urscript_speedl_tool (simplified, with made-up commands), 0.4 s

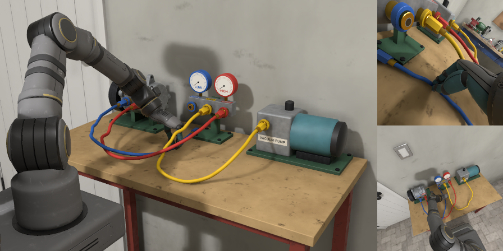R -47 497 1198, 14 98 16, 80 -1 -59, 0, tips 11 29 105, 17 40 105, 3 43 106. Base. Camera 513, -1 35 94, 100 2 0

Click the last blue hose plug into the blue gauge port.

speedl(in_tool([-0.033, -0.009, -0.007, 0.00, 0.00, 0.00]), a=5)
rq_move(255)
set_thumb([0.000, 0.000, 0.000])
set_index([0.000, 0.000, 0.000])
set_middle([0.000, 0.000, 0.000])
set_base([0.000, 0.000, 0.000])
